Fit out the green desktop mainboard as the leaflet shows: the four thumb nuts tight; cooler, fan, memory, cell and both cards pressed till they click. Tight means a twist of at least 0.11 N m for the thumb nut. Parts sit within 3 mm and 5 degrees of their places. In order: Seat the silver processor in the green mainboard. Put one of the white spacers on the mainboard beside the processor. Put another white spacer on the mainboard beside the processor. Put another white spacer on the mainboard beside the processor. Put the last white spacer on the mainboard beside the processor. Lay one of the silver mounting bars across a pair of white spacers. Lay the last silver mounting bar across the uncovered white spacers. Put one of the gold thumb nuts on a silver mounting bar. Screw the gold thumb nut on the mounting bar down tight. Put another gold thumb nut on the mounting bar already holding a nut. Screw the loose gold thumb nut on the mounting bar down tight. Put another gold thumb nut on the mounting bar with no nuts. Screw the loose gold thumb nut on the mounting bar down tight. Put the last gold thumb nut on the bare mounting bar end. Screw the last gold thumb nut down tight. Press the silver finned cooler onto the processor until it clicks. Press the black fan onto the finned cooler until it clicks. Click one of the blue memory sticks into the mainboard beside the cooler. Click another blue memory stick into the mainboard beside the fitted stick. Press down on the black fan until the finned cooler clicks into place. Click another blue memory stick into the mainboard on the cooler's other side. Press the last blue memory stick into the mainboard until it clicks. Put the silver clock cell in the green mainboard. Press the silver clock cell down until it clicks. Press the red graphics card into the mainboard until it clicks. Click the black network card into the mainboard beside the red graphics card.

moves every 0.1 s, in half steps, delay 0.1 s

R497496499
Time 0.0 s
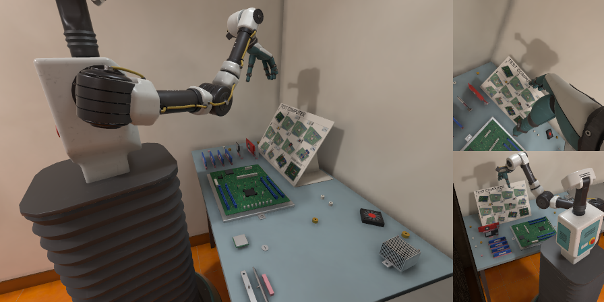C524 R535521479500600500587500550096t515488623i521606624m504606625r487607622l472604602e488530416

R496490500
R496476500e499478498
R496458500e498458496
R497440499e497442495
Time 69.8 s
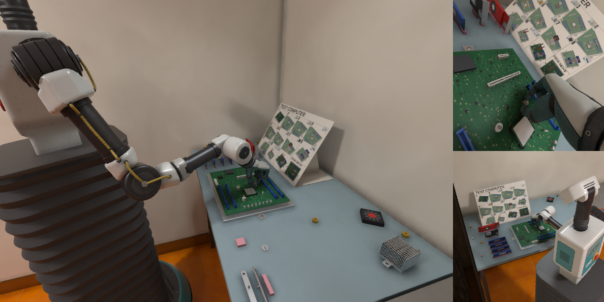C524 R524618426503600503574496567008t515531624i515562625m507545563r490543556l478542551e435575370

R497460499t501496500i500502500m500500502r500499502l500499501
R498434501t501498500i500503500m500499505r500498504l500499504
R498416501t500500499m500497506r501497505l500499503
R499412503t500501500m499500505r500499506l501499505
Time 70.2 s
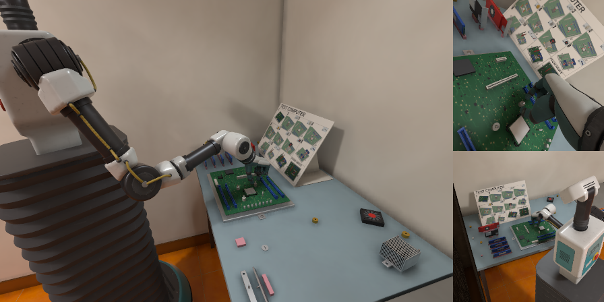C524 R524612425503600503574496567012t516527624i515563625m507545565r490542558l478541552e436574369

R498422501t499501500m499501504
R498452501m500501504r500501503l500500503
Rm500500502r500500502l500500502
Rm500500502r500500502
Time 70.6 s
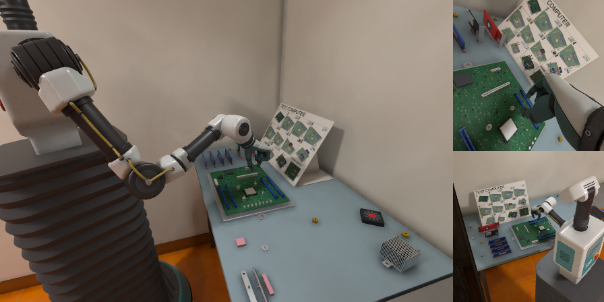C524 R524598425503600503574496567011t515529624i515565626m506544571r490541564l478540557e439573368

Rm500500502
Rr500499501
Rl501499501 B502501504
Rm500500501 B509505515
B518510531
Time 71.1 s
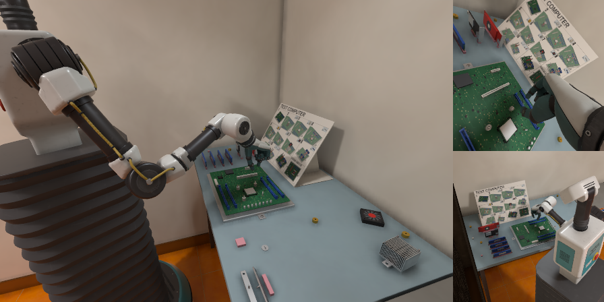C524 R524598426503600503574496567011t515529624i515565625m506544574r490540566l478539559e440572369

B528516547
B535521559
B540524568
B543526573
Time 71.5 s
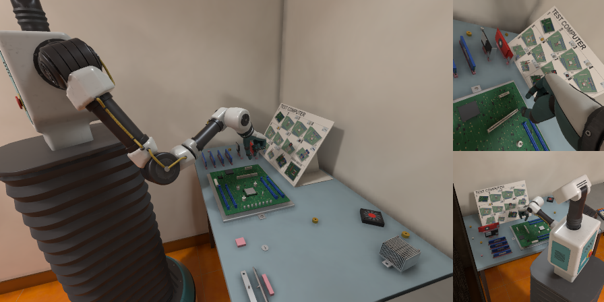C524 R524597455503600503565496576011t515529624i515565625m506544574r490540566l479539560e447572389

B544526575
B541525571
B536522563
B529518551
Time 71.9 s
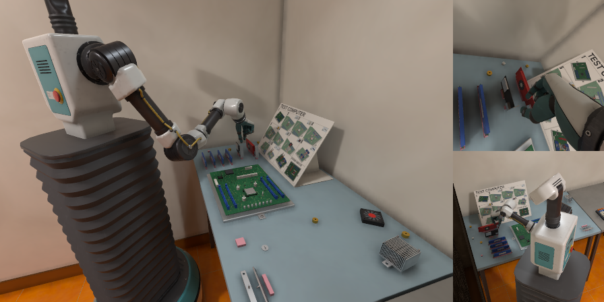C524 R516598506502600503548496587011t515529624i515565625m506544574r490540566l479539560e454573424

B520512535
B510506518
hold
hold
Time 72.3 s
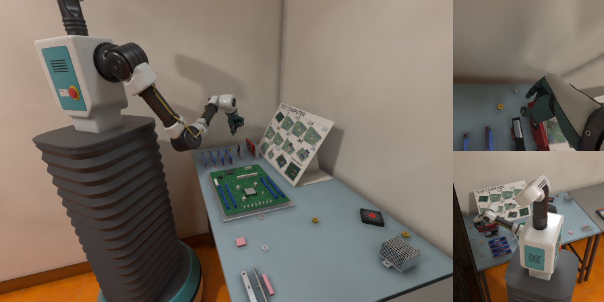C524 R507598531502600503538496592011t515529624i515565625m506544574r490540566l479539560e455573442

hold
hold
hold
hold
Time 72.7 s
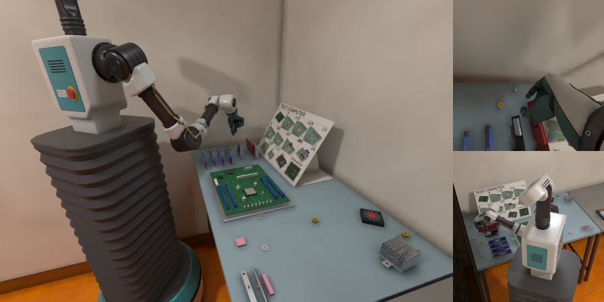C524 R508598529501600504539496592011t515529624i515565625m506544574r490540566l479539560e455572443

hold
hold
R502510514500496500500
R507524532500490500500
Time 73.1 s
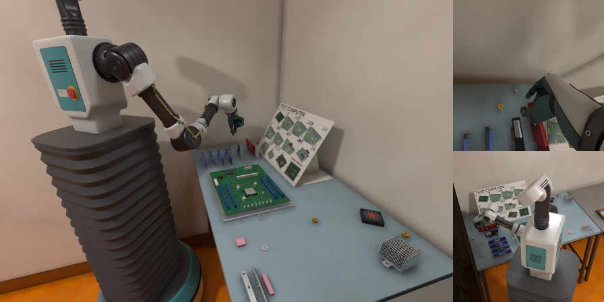C524 R507598530501600504539496592011t515529624i515565625m506544574r490540566l479539560e455572443

R512540554500484500500
R518550565502482499500
R519554564502482499500
R516552557502482499500
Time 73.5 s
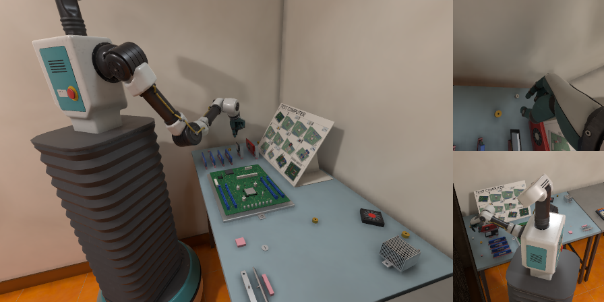C524 R510605539501600504530496595011t515529624i515565625m506544574r490540566l479539560e456570452

R511544537501486497500
R502534519
R500520504
hold
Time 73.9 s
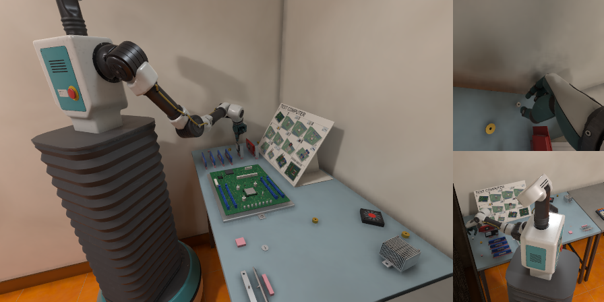C524 R513615547501600504521496598011t515529624i515565625m506544574r490540566l479539560e457565461

hold
R497496499500500500500
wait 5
R497510499
R498524501
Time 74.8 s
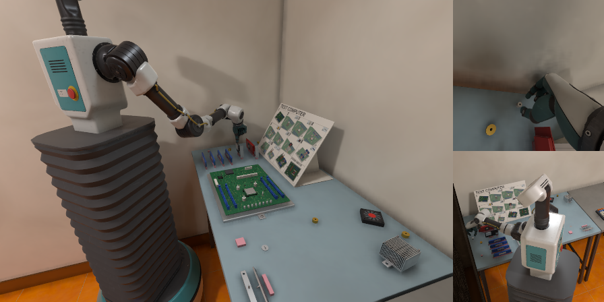C524 R513616548501600504521496598011t515529624i515565625m506544574r490540566l479539560e457565462

R496532502
R498526501
R497520499
R497512499
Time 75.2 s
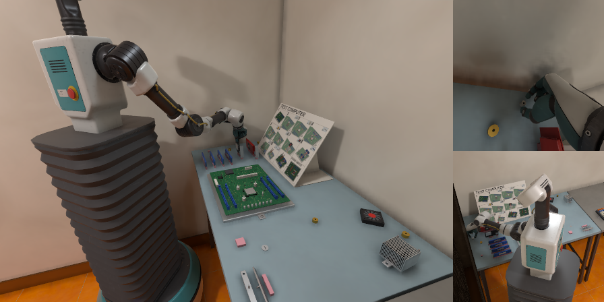C524 R513622548501600504521496598011t515529624i515565625m506544574r490540566l479539560e456565463

hold
R497500499
hold
Rt500505500i500495500
hold
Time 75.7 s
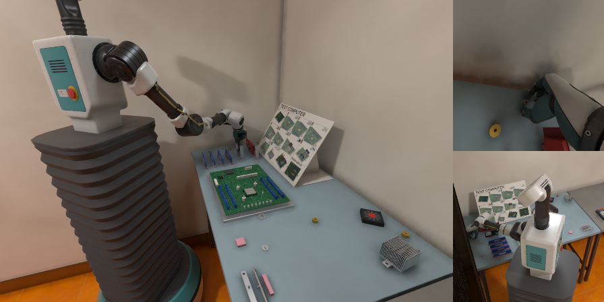C524 R513624548501600504521496598011t515529624i515565625m506544574r490540566l479539560e456564464

Rt500505500i500495500
Rt500505500i500494500
Rt500505500i501495500
Rt500502499i500498499
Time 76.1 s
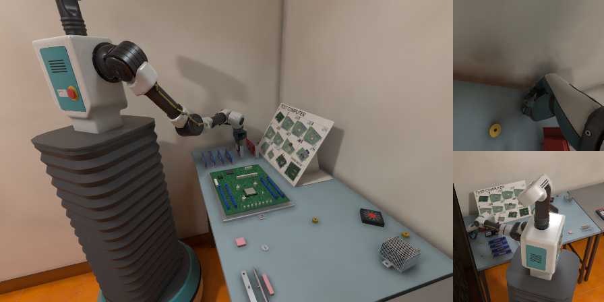C524 R513624548501600504521496598004t515533625i516559626m506544574r490540566l479539560e456564464

Rt501506498i501494498m500500499r500500499l500500499
Rt501510496i502490496m500500497r500500497l500500497
Rt501511497l501500497
Rt501509497i501491497m500500497r500500497
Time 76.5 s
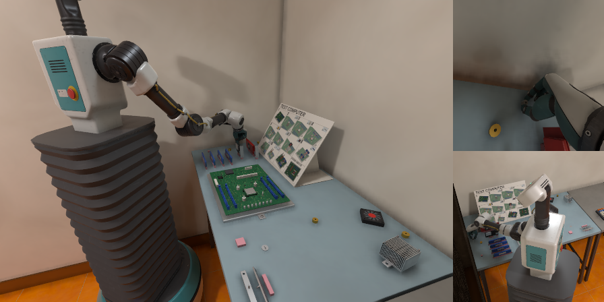C524 R513624548501600504521496598002t515534624i516558626m506544573r490540565l479539558e456564464

Rt500506499i500495499m500500497r500500497l501501497
Rt500504499i500496499m500500497
Rm500500497r500501498l500501499
R497494499
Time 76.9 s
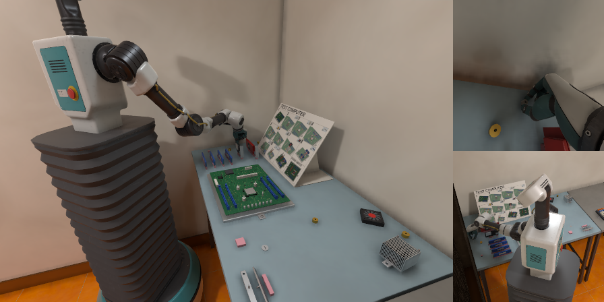C524 R513624548501600504521496598002t515535624i516558626m507544569r490540561l479540555e456564464

R497482499t501505499r500501499
R495466498500498500500
R487442491500496500500
R473430482500494500500
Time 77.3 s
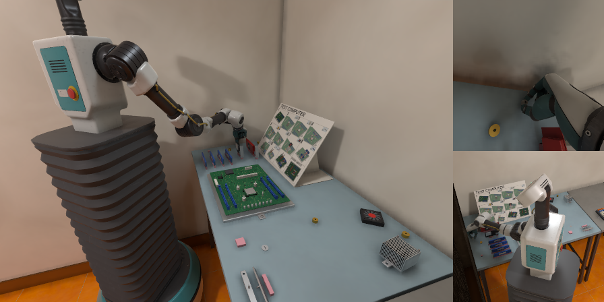C524 R513621548501600504521496598002t515534625i516557626m507544568r490541560l479540555e456565463

R450434464500492500500
R425450450500490500500t501506498i501494498
R412462440500488500500t501507498m500500499r499501499l500500499
R412466440500490500500t500508498i501493498m500500498l500501498
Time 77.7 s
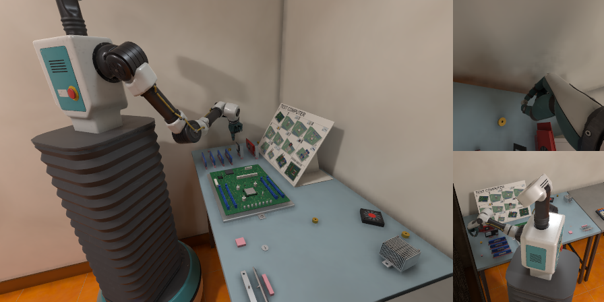C524 R505610542501600504516495599002t515534625i516557626m507544568r490541560l479540555e453571453

R427472450499492503500t500509497i501492497m500500497r500501498
R442478461499492503500t501510497i502491497r500501498l500501498
R466488481i502490497m500501498r500501498
Rm500501498r500501498
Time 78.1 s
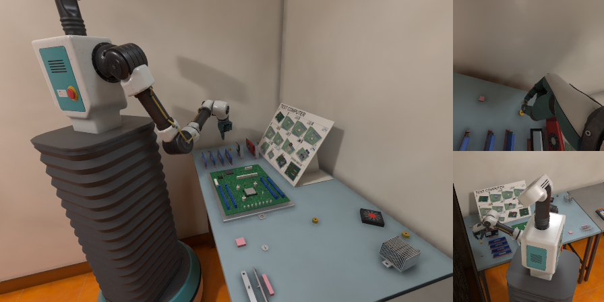C524 R490605532501600505510495599001t515535624i516557625m507544565r490542558l478541553e446576442

R496498500t501506498i501493498l500500499
Rt501504499i500496499m500499501r500500501l501500500
Rm500499503r500499502l501499502
Rr500499503 B500500498
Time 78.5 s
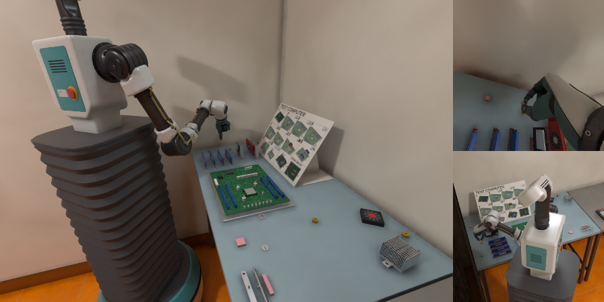C524 R488604531500600505509495599002t515534624i516557626m507545563r490543557l478541551e445577441

Rm500500502l500499502 B498500490
B496499479
B494499467
B492499456
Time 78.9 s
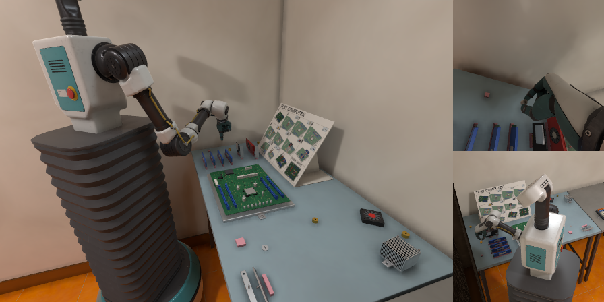C524 R491605528500600504512496599002t515534624i516558626m507544566r490542559l478540554e445577438

B490499446
B489499437
B488499431
B486498424
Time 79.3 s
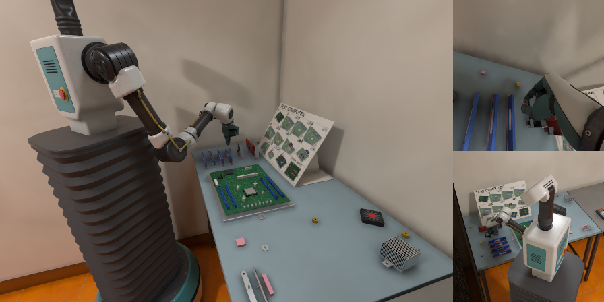C524 R500604506501600504526496596002t515534624i516558626m507544567r490542560l478540554e442577425

B485498420
B485498416
B485499415
B485499417
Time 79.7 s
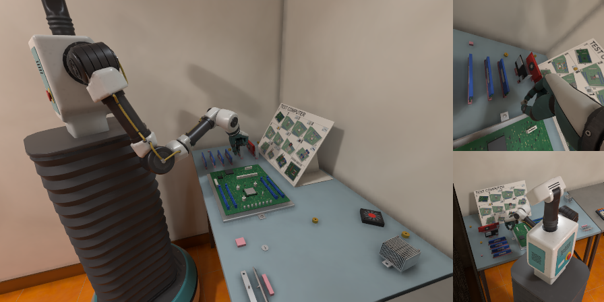C524 R509604472502600504547496588002t515534624i516558626m507544567r490542560l478540554e434577405

B485499420
B486498423
B487498429
B489499438
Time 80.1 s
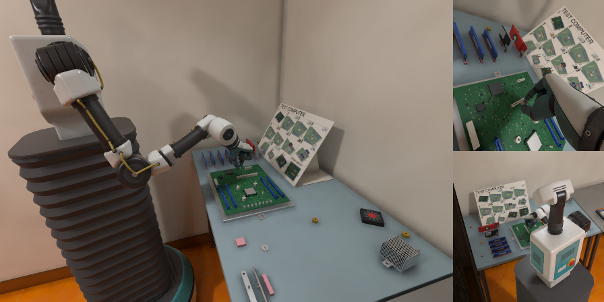C524 R509604435503600504566495575002t515534624i516558626m507544567r490542560l478540554e421577388

B490499445
B492499455
B494499466
B496500478
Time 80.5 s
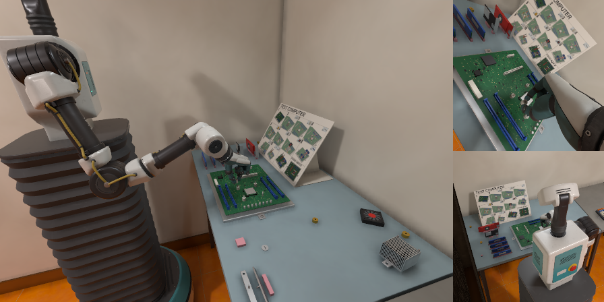C524 R504604410503600503577495563002t515534624i516558626m507544567r490542560l478540554e410577378

B498500489
R501498502
hold
hold
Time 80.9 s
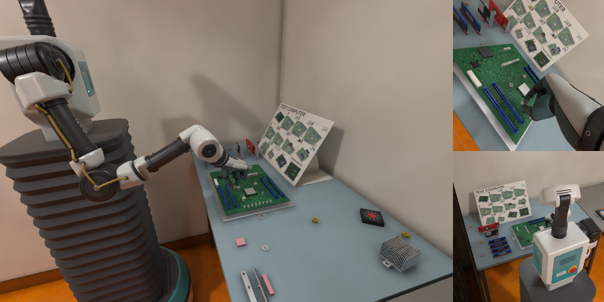C524 R502604404504600503580495560002t515534624i516558626m507544567r490542560l478540554e406577375

hold
hold
R520498504500508500500
R546500507500516500500
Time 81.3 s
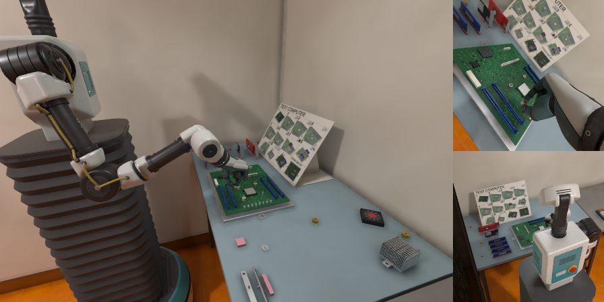C524 R502604404503600503580496560002t515534624i516558626m507544567r490542560l478540554e407577375

R572504512500526500500
R588506513499532498500i501494498m500500501
R591506514499534498500t500506498i501493497
R583506511499532498500t500507498i501492497m500500499r500500499l500501499
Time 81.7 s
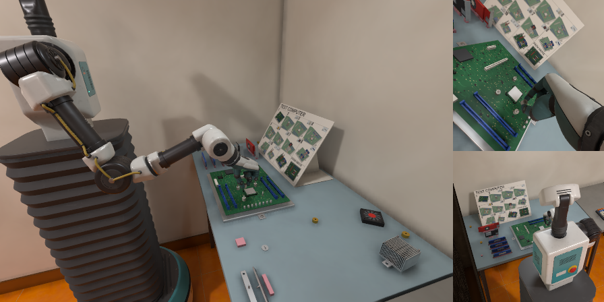C524 R515606406503600503588496548002t515534624i516558626m507544567r490542560l478540554e415574383

R560512509499524498500t501508498m500500498
R536516505499516498500t501509497i501492497m500500497r500501498l500501498
R514512502t501510497i501491497r500501498
Rt501508498i501492498m500501498l500501498
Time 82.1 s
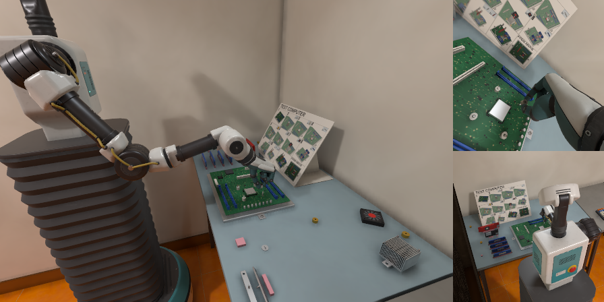C524 R528609407504600502595496532001t515535624i516557625m507544565r490542558l478541553e424569390

Rt501505499i501495499m500500499l501500499
Rt501504499i501496498m500500501r500500501l501499501
Ri501496498m500499503r500499502l501499502
Rl500499502
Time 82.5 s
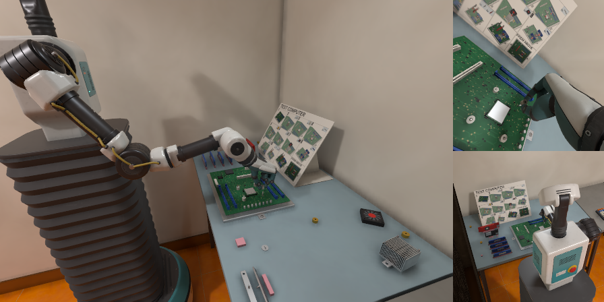C524 R528609407504600502595495531002t515534624i516557626m507545564r490543557l479541552e425569391

Rr500499502l500500502
hold
hold
R498498501
R499502498
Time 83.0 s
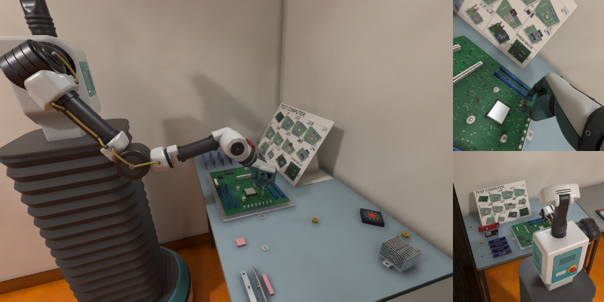C524 R528609407504600502595495531001t516534624i516557625m507544567r490541560l478541554e425569391

R499506498
R499506498
R497508499
R497508499
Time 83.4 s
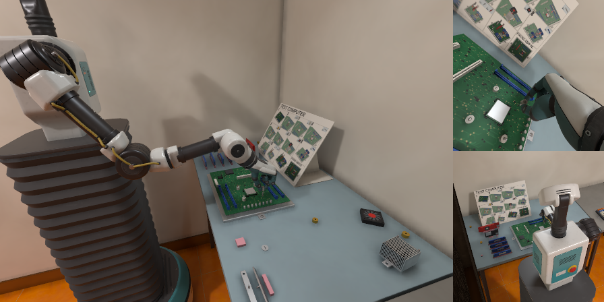C524 R529611407504600502595495531001t516534624i516557625m507544567r490541560l478541554e425569391

R497508499
R498506501
R498508501
R498508501
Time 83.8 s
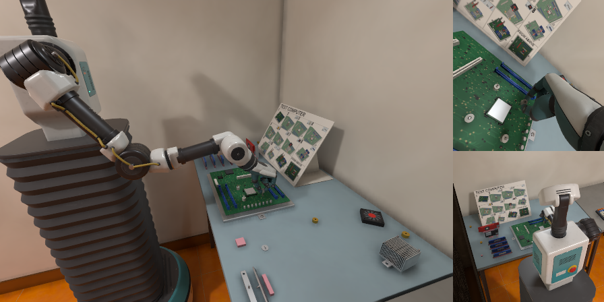C524 R529613406504600502595495531001t516534624i516557625m507544567r490541560l478541554e425569390

R498508501
R498506501
R496508502
R496508502
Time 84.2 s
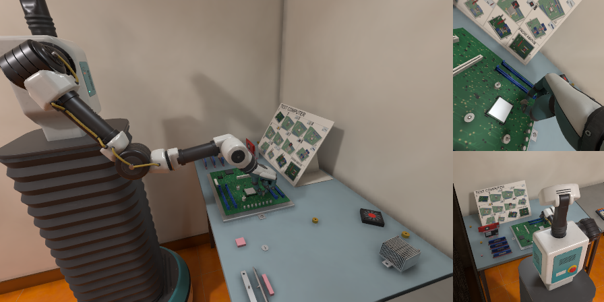C524 R529615406504600502595495531001t516534624i516557625m507544567r490541560l478541554e425569390

R496508502
R498506501
R499504503
hold
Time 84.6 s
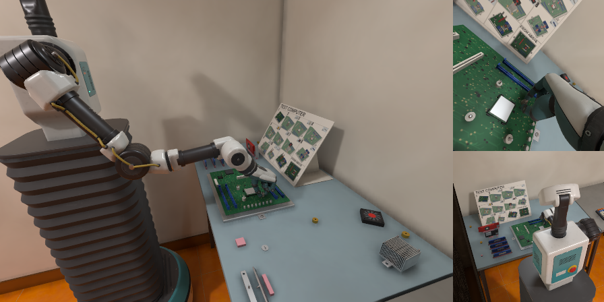C524 R529618406504600502595495531001t516534624i516557625m507544567r490541560l478541554e425569391

R498498501
hold
hold
hold
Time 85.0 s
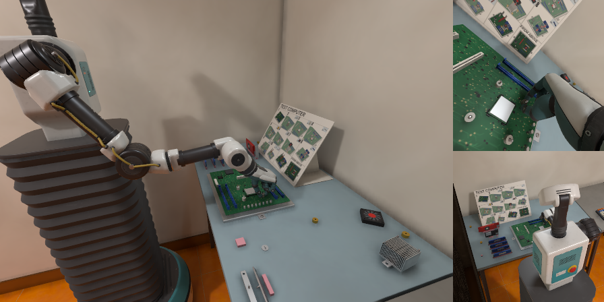C524 R529618407504600502595495531001t516534624i516557625m507544567r490541560l478541554e425569391

hold
hold
R496500500
hold
Rm500500501
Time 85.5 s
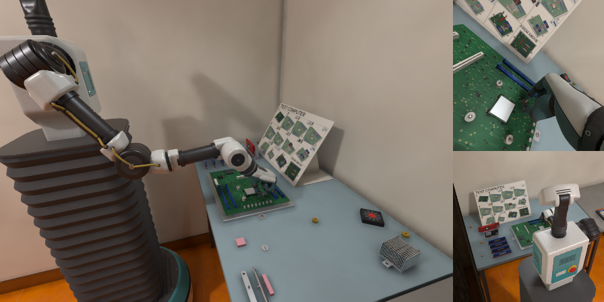C524 R529618406504600502595495531001t516535624i516558625m507544567r490541560l478541554e425569391

R498496501t500505498i501493498r499500499
Rt500505499m500500499l500500499
Rr500501498
Rt500506499
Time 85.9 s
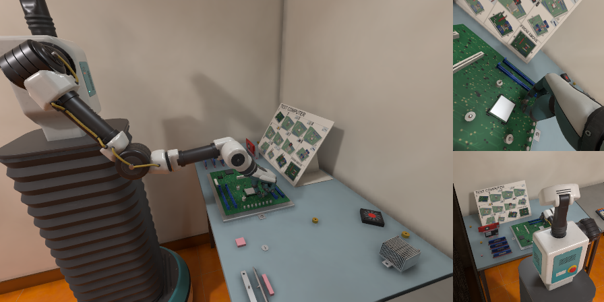C524 R529618406504600502595495531001t516535624i516557625m507544567r490541559l478541554e425569391

hold
hold
Rt500503499i500497499
Rt500501500i500499500
Rt500498500i500502500
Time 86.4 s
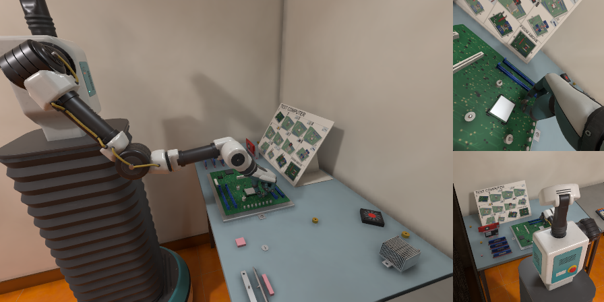C524 R529618406504600502595495531001t516535624i516557625m507544566r490542558l478541553e425569391

Rt500496500i500504500
Rt500496500
hold
Rt500497500
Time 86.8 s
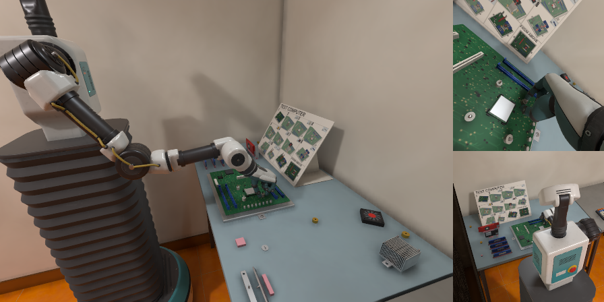C524 R529618406504600502595495531005t516532624i516561625m507544566r490542558l478541553e425569391

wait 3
Rt500498501
hold
R496488497
R494472492
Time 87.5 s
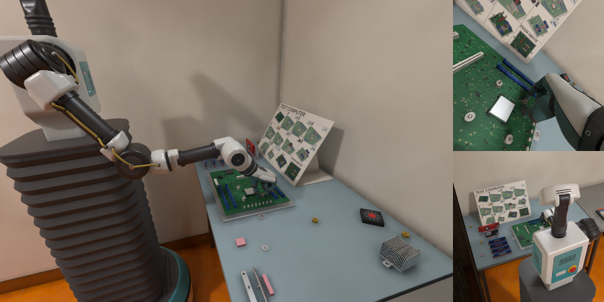C524 R529618406504600502595495531008t515530625i516562625m507544566r490542558l478541553e425569391

R491462471t500498500i499503500m500500502r500499502l500500502
R482468440500502500500t500499500m500498504r500499505l500500503
R472482409t500500499m500498504r500500504
R467492389500504500500m499499504r500500503
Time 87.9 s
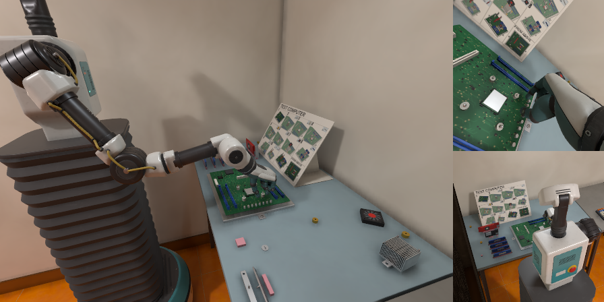C524 R526613398504600502595495530011t515528625i515564625m507543569r490541562l478541556e423570386

R466494383i500501500r500500502l500500502
R465496381500504500500m500500502
R465494381m500501502r500500502
R464496382500504500500l501499501
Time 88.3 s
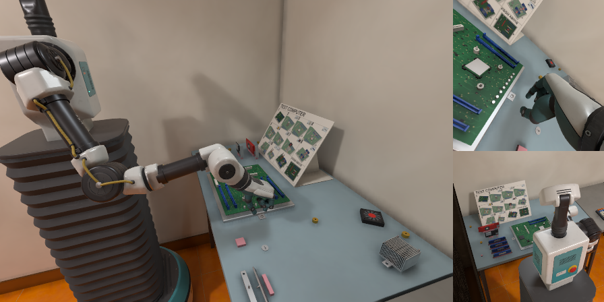C524 R520612375505600501596495528011t515528624i515566625m506542572r490541564l478541558e416571365

R465494381r500499502l501498502
R465496381500504500500m500501501l501499501
R465496381
R465498381500504500500
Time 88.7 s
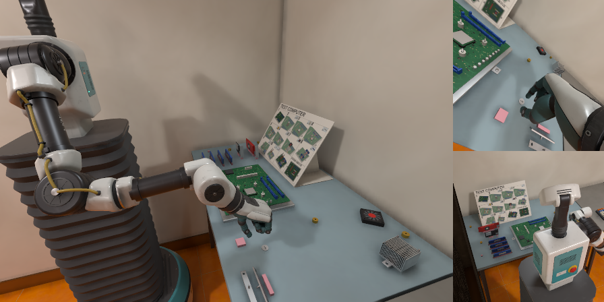C524 R513612352505600501596495526011t515528624i515566625m506543574r490540566l479539559e409564343

R467496385
R470498390499504498500
R474504413
R481516442500502500500
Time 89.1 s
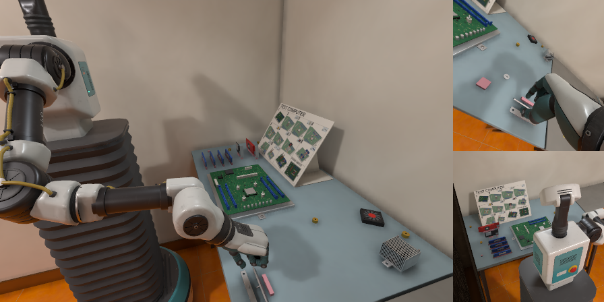C524 R507612330506600501597494524011t515528624i515566625m506544574r490540566l479539559e403551326

R491520471
hold
R498502501
hold
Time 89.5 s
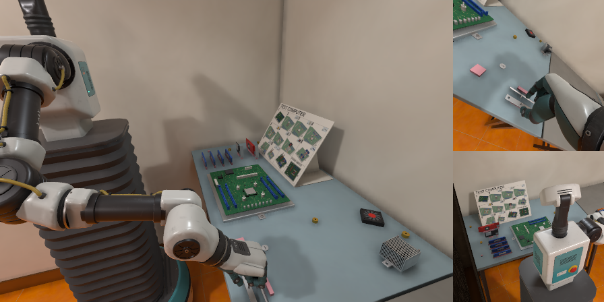C524 R506616324505600501597494524011t515528624i515566625m506544574r490540566l479539559e402548323

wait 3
R500496504
hold
R500496504
hold
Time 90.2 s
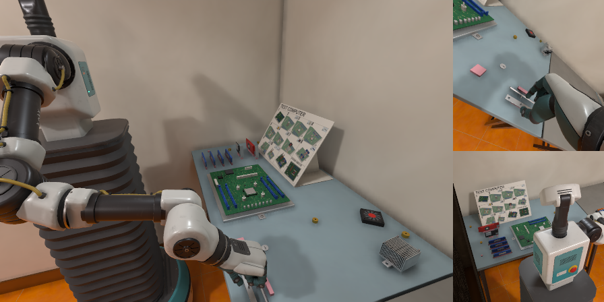C524 R506615324505600501597495524011t515528624i515566625m506544574r490540566l479539559e402548323

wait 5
R501510502
R501524502500498500500
R501532502
R501528502
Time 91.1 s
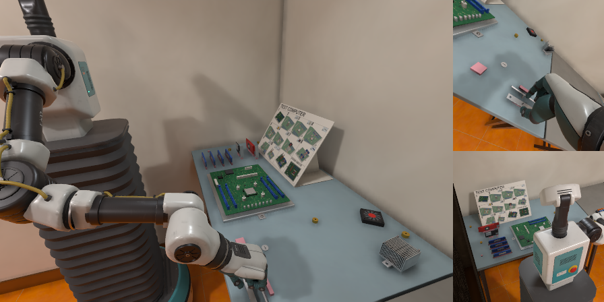C524 R506619324505600501597495524011t515528624i515566625m506544574r490540566l479539559e403550325

R500520500
R498514501
hold
hold
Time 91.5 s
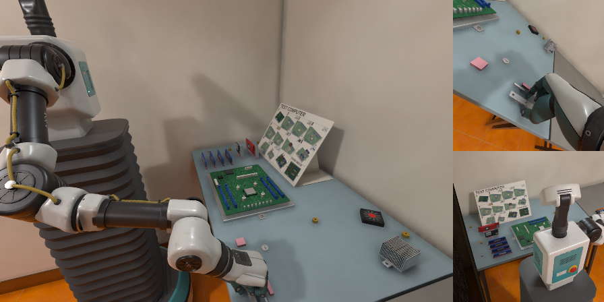C524 R506623324505600502597495524011t515528624i515566625m506544574r490540566l479539559e404553328

R499496503
Rt499504500i500495500
hold
Ri501495500
